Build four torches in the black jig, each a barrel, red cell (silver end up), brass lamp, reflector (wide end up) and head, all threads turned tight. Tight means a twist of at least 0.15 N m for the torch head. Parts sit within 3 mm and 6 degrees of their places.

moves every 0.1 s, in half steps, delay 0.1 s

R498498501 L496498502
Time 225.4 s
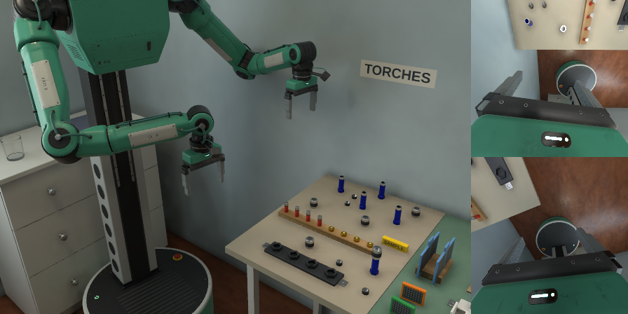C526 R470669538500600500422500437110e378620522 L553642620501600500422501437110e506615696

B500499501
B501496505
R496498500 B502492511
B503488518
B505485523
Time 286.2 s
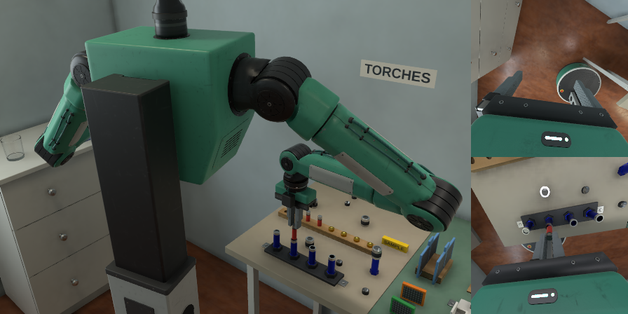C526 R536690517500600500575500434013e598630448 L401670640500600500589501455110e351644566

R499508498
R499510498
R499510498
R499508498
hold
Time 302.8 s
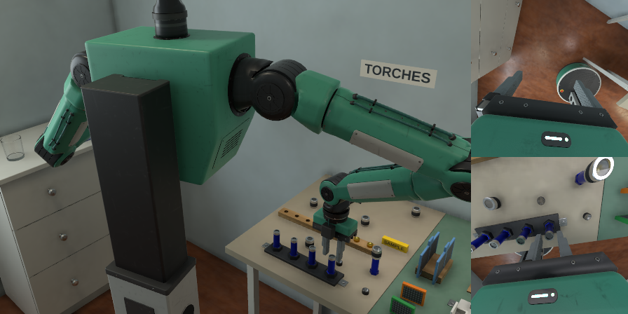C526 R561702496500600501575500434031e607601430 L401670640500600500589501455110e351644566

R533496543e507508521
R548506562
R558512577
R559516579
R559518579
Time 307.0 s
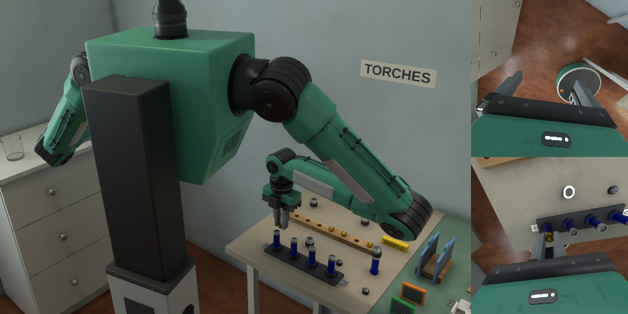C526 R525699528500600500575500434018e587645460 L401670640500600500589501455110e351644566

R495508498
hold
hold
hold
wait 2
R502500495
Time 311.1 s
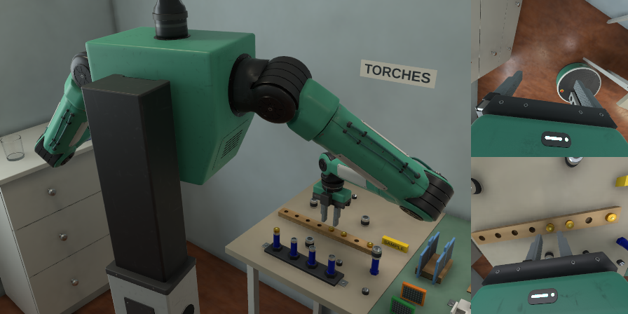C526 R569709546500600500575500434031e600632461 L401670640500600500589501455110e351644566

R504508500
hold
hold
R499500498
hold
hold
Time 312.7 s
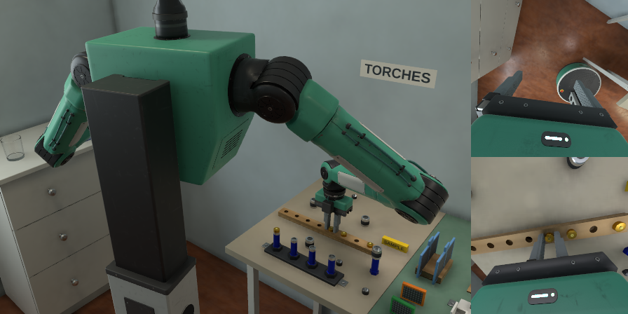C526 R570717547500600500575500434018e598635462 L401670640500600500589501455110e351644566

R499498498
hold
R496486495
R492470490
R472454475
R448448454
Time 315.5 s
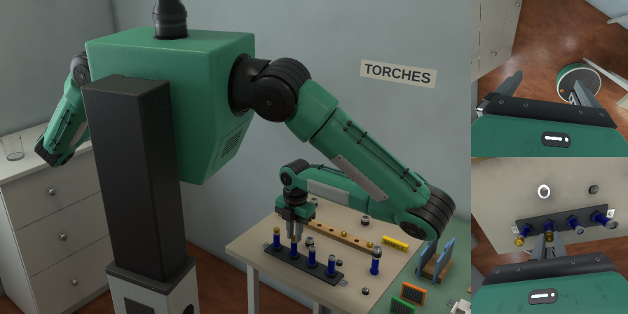C526 R536702517500600500575500434018e595634446 L401670640500600500589501455110e351644567

hold
hold
hold
R499494498
R502482499
R510472502
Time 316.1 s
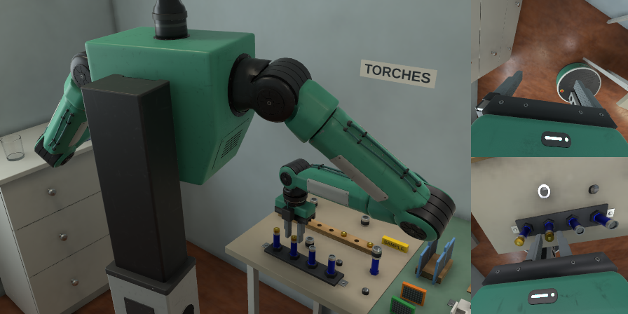C526 R536702517500600500575500434031e595634446 L401670640500600500589501455110e351644567

R530476514
R549490525
R571506535
R585518543
R588524544
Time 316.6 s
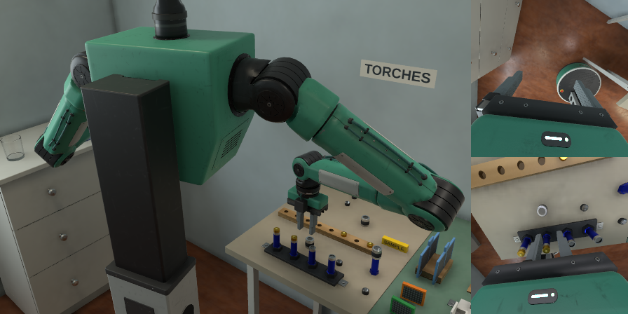C526 R550700524500600500575500434031e600628448 L401670640500600500589501455110e351644567

R588524544e518480516
R586524544
R586524544502500499500
R577526539
R565526531
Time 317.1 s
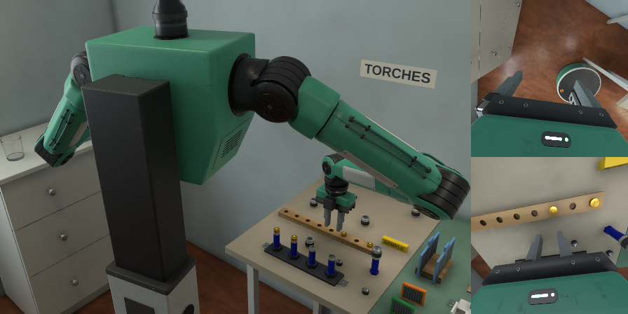C526 R571706535500600500575500434031e603625451 L401670640500600500589501455110e351644566

R543522521
R524516512
R508510503
R500506500
hold
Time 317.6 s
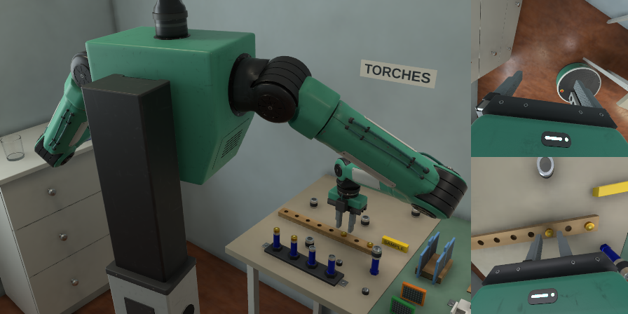C526 R579711539500600500575500434031e603626454 L401670640500600500589501455110e351644566

hold
hold
R499510498
R499522498
R499526498
R499520498
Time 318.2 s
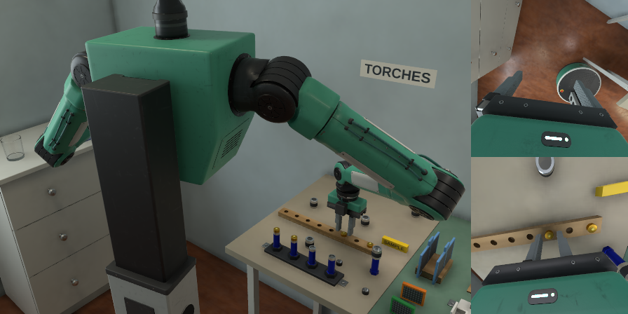C526 R579715539500600500575500434031e601628455 L401670640500600500589501455110e351644566

R499510498
R499502498
hold
R499498498500500500482
hold
hold
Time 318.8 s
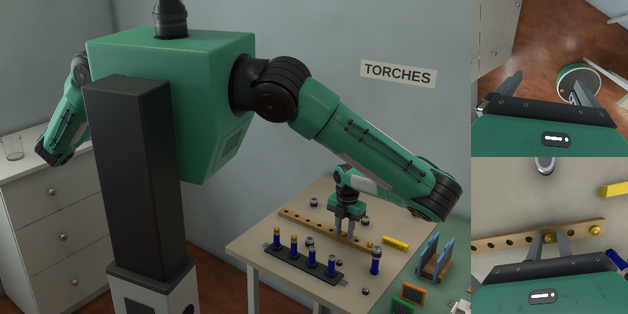C526 R579716539500600500575500434027e601629455 L401670640500600500589501455110e351644566

hold
R496492495
R490480487
R475468471
R455462449
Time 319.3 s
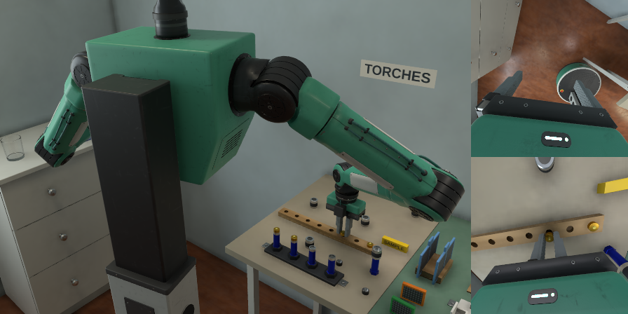C526 R577714538500600500575500434018e601628454 L401670640500600500589501455110e351644566

R440460434
R432460425
R432460425e508468462
R432462425
R433468428
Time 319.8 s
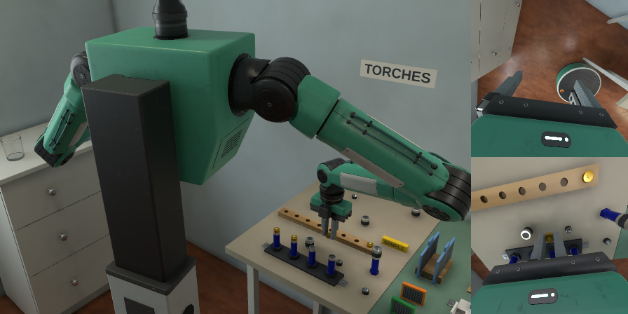C526 R560703518500600500575500434018e604619442 L401670640500600500589501455110e351644566

R437472431
R448482444
R465496463
R483504481
R495506493
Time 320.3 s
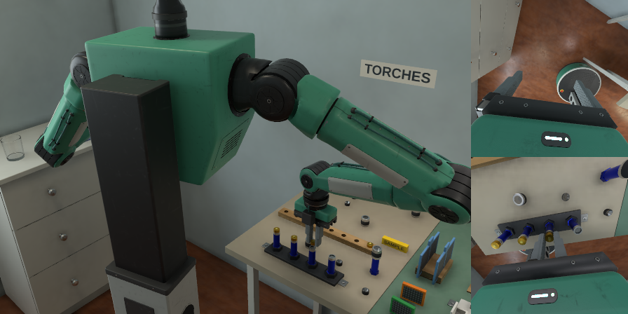C526 R548699506500600500575500434018e602617436 L401670640500600500589501455110e351644567

R498506496
hold
hold
hold
R499500498
R499504498
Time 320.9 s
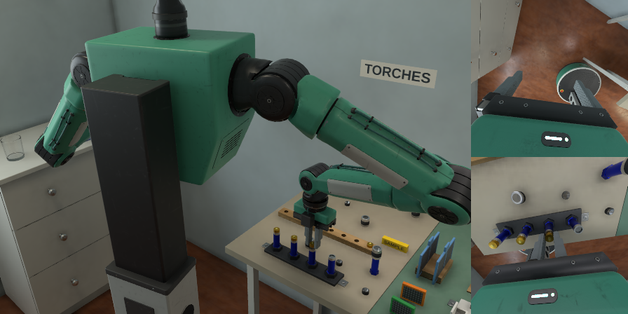C526 R548700506500600500575500434018e602617436 L401670640500600500589501455110e351644567

R499508498
R499510498
R499508498
R499504498
R499498498
hold
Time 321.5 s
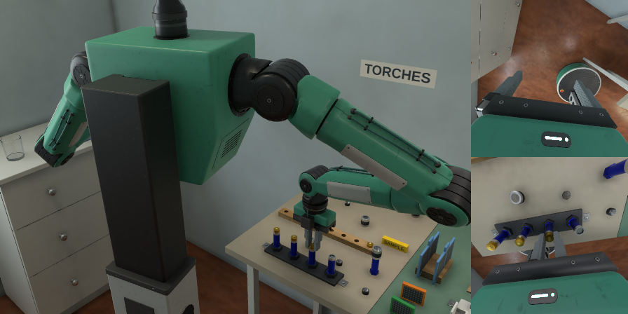C526 R548702506500600500575500434018e602618436 L401670640500600500589501455110e351644567

hold
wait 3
R499500498500500500513
hold
hold
hold
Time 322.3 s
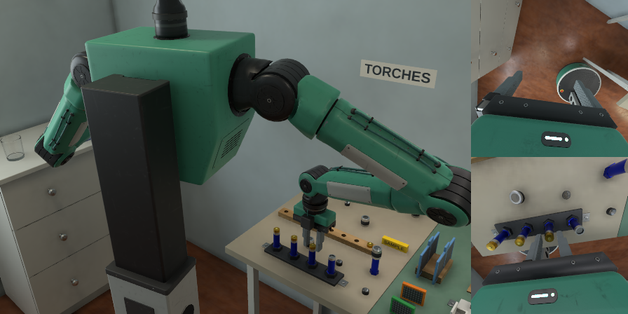C526 R548702506500600500575500434031e602618436 L401670640500600500589501455110e351644567

R499494498
R502482499
R512472502
R533478512
R559494521
R582508531
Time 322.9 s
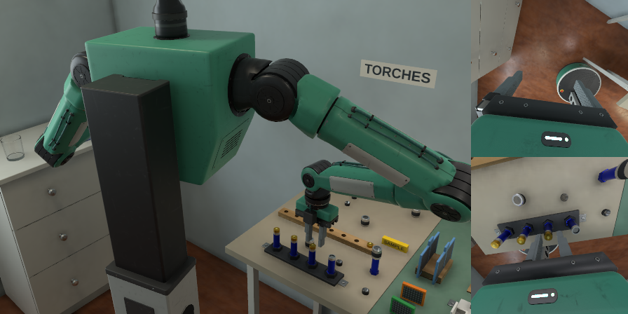C526 R553698508500600500575500434031e605613436 L401670640500600500589501455110e351644567

R592516533
R595520536
R594524534
R595526536
R592526533
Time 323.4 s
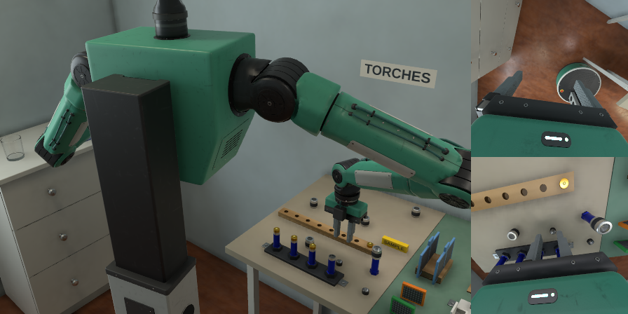C526 R577703517500600500575500434031e607609439 L401670640500600500589501455110e351644567

R585526532
R572524526
R546522517
R526518511
R510512502
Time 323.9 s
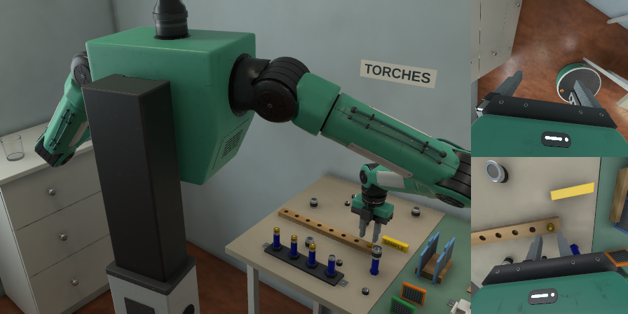C526 R594709524500600500575500434031e607612442 L401670640500600500589501455110e351644566

R502506499
hold
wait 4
R497498499
hold
hold
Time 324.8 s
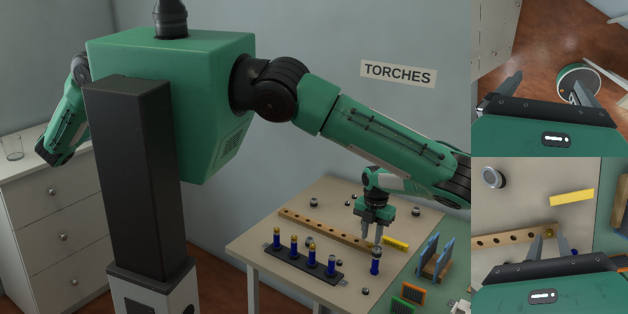C526 R595711525500600500575500434031e607613443 L401670640500600500589501455110e351644566

R499510498
R497520497
R497524497
R499520498
hold
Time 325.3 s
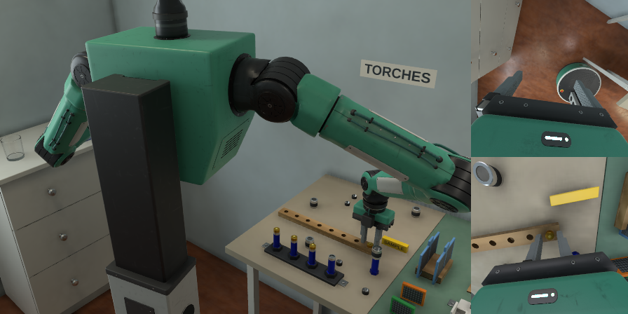C526 R595715524500600500575500434031e606615443 L401670640500600500589501455110e351644566

hold
R500498500
R500498500500500500482
hold
hold
hold
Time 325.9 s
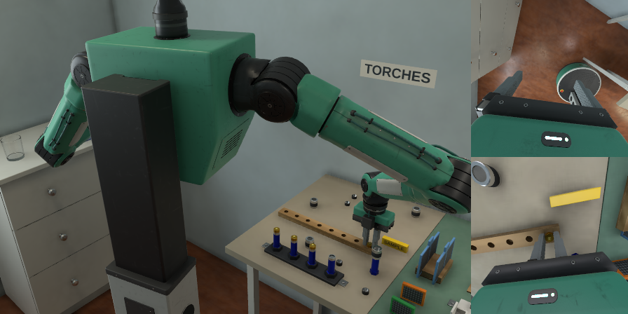C526 R595716524500600500575500434018e606616444 L401670640500600500589501455110e351644566

R493492494
R486480488
R470468476
R447462457
R430460441
